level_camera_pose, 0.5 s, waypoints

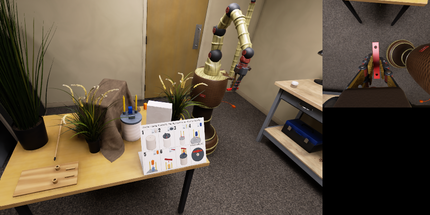R 630 624 1337, -13 99 -6, -40 0 92, 17. Base. Camera 943, 4 54 84, 100 -7 0
R657656584487599494460500592017 B500500500

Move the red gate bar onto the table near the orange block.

R658656584487599494460500592008 B465369564
